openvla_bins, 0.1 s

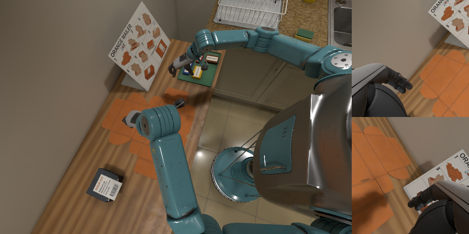R 36 -221 834, 14 30 94, -99 1 15, 82, tips 15 0 126, 21 95 127, 4 101 126. L -103 42 552, 8 43 90, 88 39 -27, 85, tips 15 1 126, 21 -97 126, 4 -101 126. Base. Camera 1762, -7 -38 -92

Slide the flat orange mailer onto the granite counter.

123 131 134 128 128 127 226 128 128 128 128 128 128 128 127 128 122 140 142 128 130 131 215 128 128 128 128 128 128 128 128 128 128 128 128
